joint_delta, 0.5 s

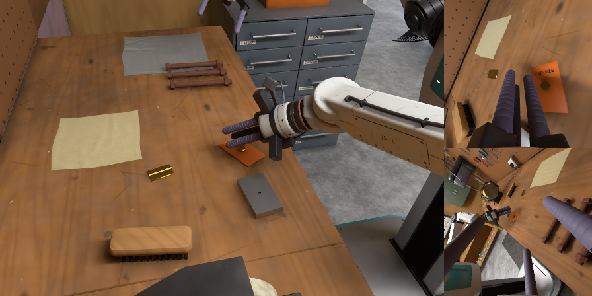R joints 152 25 -35 95 98 -104 85, 598 -413 195, 44 84 -32, 87 -49 -9, 116. L joints 107 35 67 117 26 48 35, 662 -40 60, 68 -47 -56, -72 -55 -42, 19. Torso joints 698. Camera 836 569 569, -19 -74 -65, -97 22 2

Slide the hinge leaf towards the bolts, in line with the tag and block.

R500500500501500500499500 L480481500386479526529501 T501
